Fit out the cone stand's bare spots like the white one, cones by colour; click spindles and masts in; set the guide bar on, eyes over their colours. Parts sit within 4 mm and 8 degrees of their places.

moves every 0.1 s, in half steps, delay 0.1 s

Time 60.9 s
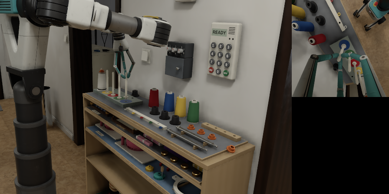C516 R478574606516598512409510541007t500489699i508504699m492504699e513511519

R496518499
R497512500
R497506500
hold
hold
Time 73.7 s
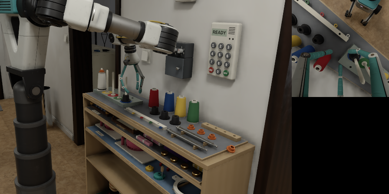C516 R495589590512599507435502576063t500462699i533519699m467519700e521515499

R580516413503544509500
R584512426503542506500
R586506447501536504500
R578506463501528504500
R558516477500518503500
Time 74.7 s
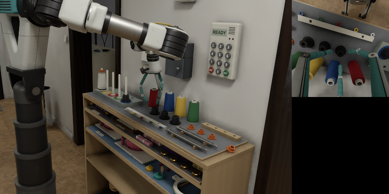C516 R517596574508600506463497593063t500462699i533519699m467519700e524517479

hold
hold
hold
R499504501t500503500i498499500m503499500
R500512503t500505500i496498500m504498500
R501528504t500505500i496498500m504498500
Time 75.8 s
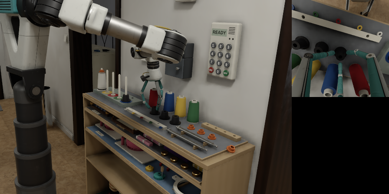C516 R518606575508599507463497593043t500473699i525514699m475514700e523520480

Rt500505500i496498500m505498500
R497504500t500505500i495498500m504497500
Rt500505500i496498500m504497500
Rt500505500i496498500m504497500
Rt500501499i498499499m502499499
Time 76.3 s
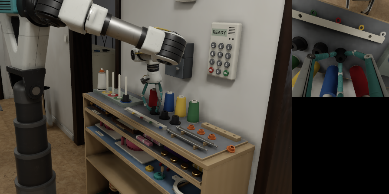C516 R518608575509599507463497593032t500479700i520512700m480511700e523521480

Rt500506498i492495497m508495497
Rt500511496i485491494m515491494
Rt500514496i482489494m518490494
R497492500
R497484500
R493468504m517490494
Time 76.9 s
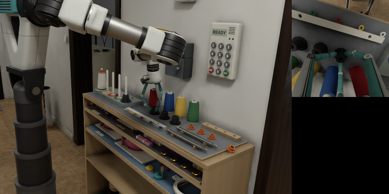C516 R518607575508599507463497593029t500480699i519511699m482511699e523521480

R486448514
R471428528
R456410543
R444398554
R437390561
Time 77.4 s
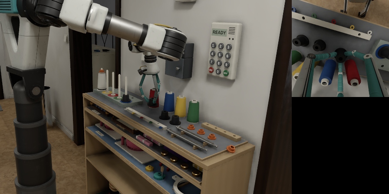C516 R514596579509599507463497593029t500480699i519511699m482511699e524518483

R434388567e495460581
R431388570e490456588
R427394574e485454593
R421402580e477458597
R414414584e467464604
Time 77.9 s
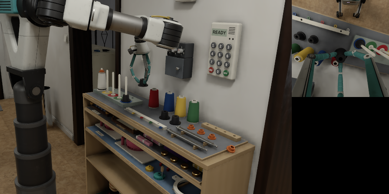C516 R499572595509599507463497593029t500480699i519511699m482511699e521508504

R410426588e460466606
R407438593
R402452598
R400464600
R398474602
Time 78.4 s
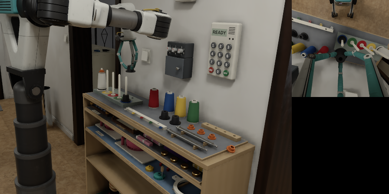C516 R480560614509599506463497593029t500480699i519511699m482511699e510502527

R397480603
R397486603
R398490602e401482596
R400492600e394478592
R407496593
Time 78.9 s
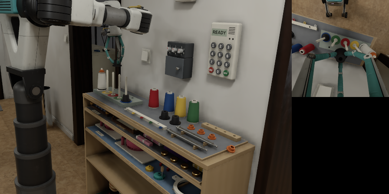C516 R460557635508599506463498593029t500480699i519511699m482511699e490499548

R415504582
R433516566
R453526546
R471530528
R486530511
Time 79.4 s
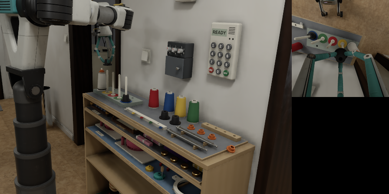C516 R447561648509599506463498593029t500480699i519511699m482511699e474498558

R494522503
hold
hold
hold
hold
hold
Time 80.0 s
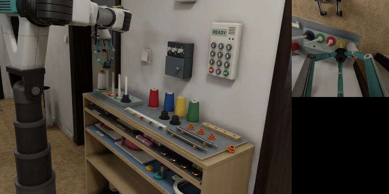C516 R446564649509599507463497593029t500480699i519511699m482511699e473500558

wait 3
R501504499499500501500
R503510500
R503518500497500503500
R500524500
R499528499
R497536500
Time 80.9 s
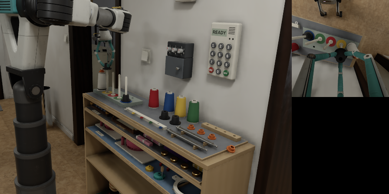C516 R447567649507600505463498593029t500480699i519511699m482511699e473502558

R497556500
R497578500e493534496
R497598497
R499606499
R497602497
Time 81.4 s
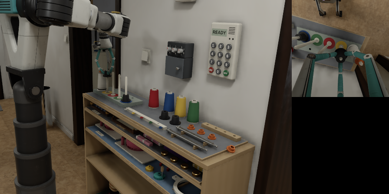C516 R447581649507600505463498593029t500480699i519511699m482511699e471509558

R499592499
R497576497
R499560499
R497542497
R499526499
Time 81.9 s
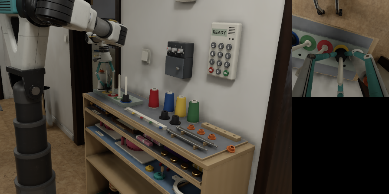C516 R447599649507600505463498593029t500480699i519511699m482511699e468517557

R499512499
R499504499
hold
hold
hold
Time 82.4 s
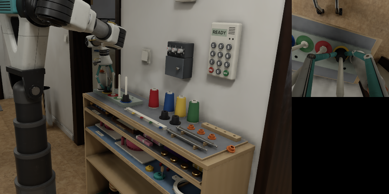C516 R447601649507600505463498593029t500480699i519511699m482511699e467518557

Rt500506498i491495497m508494497
R499500499t500501500i500500501m500500501
R499498499t500499500i501500500m499501500
R499496499t500498500i501501500m499501500
R497486500i502501499m499501499
R497472500t500497500m498501500
R497446497t500491500i507504500m493504500
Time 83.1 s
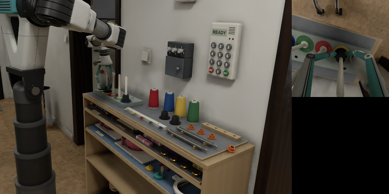C516 R447601649507600505463498593034t500478699i521513699m480512699e467518557

R497420497t500486500i511506500m488506500e518460502
R499392499t500488500m489506500e523442503
R500370497t500493500i506503500
R502356493500498500500
R503352489500494500500
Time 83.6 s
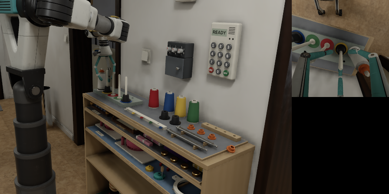C516 R447585649507600506463497593062t500463699i532519699m468519699e471510557

R507356479499488499500
R513368470499484499500e534432492
R519394459499482499500
R526426447499482499500
R536468428497482500500
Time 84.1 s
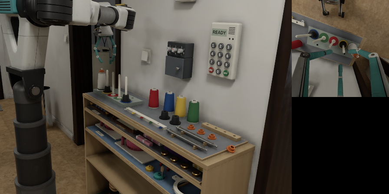C516 R450556644507600506454498589063t500462699i533519699m467519699e481495554

R549502413496482499500
R565526400496480499500
R578536394497478497500
R586540391499476499500e600528397
R591542392497474497500
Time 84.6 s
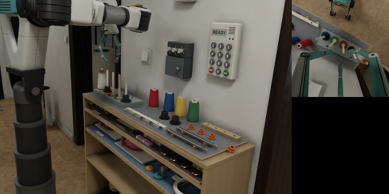C516 R462557626508599506442499582063t500462699i533519699m467519699e501500538

R593540395496474499500
R595542397496474499500
R596542398496476499500
R598542400497476497500
R598542400497474497500
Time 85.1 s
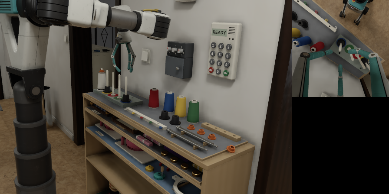C516 R483566605508599506428501570063t500462699i533519699m467519699e517505515

R598544400497474497500
R596546401496474499500e540510375
R596548401497476497500e533506376
R595550402497476497500e526504377
R593552401497476497500
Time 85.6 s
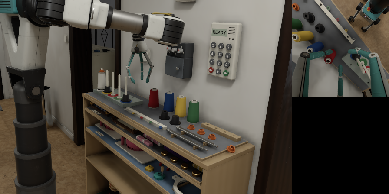C516 R503576584508599506417503556063t500462699i533519699m467519699e525507490

R593552401497476497500
R593552404499476499500
R585552409499482499500
R575548422499486499500
R555548441
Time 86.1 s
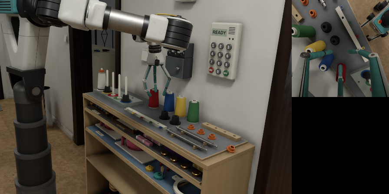C516 R521586567508599507410504543063t500462699i533519699m467519699e527508471

R537546461
R519542479
R507530490
R499518499
hold
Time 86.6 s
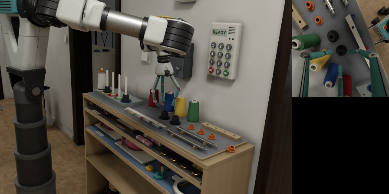C516 R530596558508599506408505540063t500462699i533519699m467519699e526511463

hold
R497498500
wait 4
R496496501
hold
hold
R499504501t500504500i496498500m504498500
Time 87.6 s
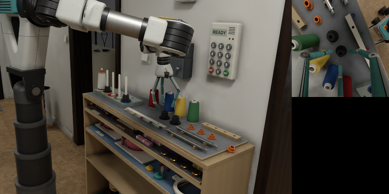C516 R529597559508599506408505540063t500462699i533519699m467519699e526511463

R499514501
R499530501t500504500m504498500
R500542503t500504500i496498500m504498500e497512506
R499546501t500504500i496498500m504497500e497512506
R499542501t500504500i496498500m504497500
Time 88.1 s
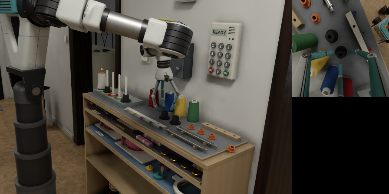C516 R530603559508599506408505540050t500469699i527516699m473516699e525513465

R497532500t500504500i496498500m504498500
R497522500t500504500i496498500m504498500
Rt500504500i497498500m504498500
Rt500504500i497498500m504498500
Rt500504500i497498500m504498500
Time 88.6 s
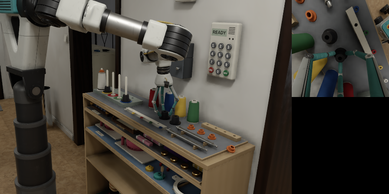C516 R530608559508599506408505540037t500475699i522513699m479512699e525515465

Rt500504500i497498500m504498500
Rt500504500i497498500m504498500
Rt500502499i497498499m503498499
Rt500507498i490494497m509494497
Rt500512496i484490494m516490494
Rt500513496i483490494m517490494
Rm516491494
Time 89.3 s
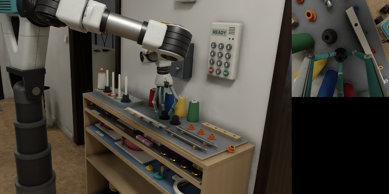C516 R530608559508599506408505540030t500478699i519511699m482510699e525515465

R497492500
R497484500
R497464500
R496440501
R490412507
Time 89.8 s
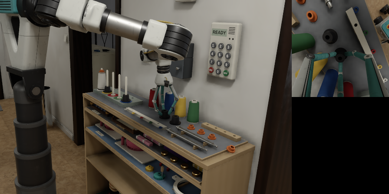C516 R530605559508599506408505540030t500479698i519512699m483511699e525513465

R483386514
R470372529
R457370545i485489495
R438384563e509462564
R421406580e504472588
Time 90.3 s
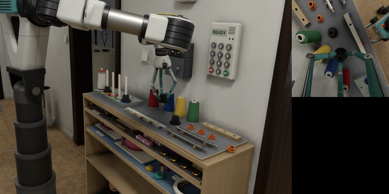C516 R525582564508599507408505540030t500478698i519511699m483511699e527506470

R408428592e499478605
R400446600
R395458605
R395464605
R397466606
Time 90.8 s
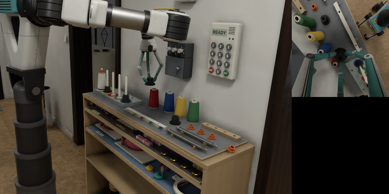C516 R506569583508599506408505540030t500478698i519511699m483511699e525503494

R395464607i484489494m514490495
R394464606e456480621
R394464606e447480621
R395464605e440480617
R395466605e432484614
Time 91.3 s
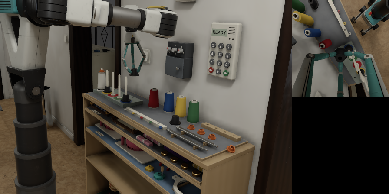C516 R485563605508599506408505540030t500478698i519511699m483510699e515500520

R395466605e423478613
R395468605
R401476599
R411488589
R428508570
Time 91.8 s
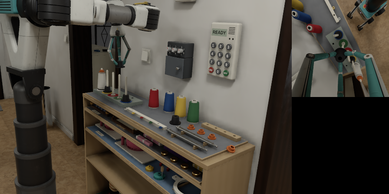C516 R467557624508599506408505540030t500478698i519511699m483510699e501496539

R450528549
R471538528
R486536511
R494526503
hold
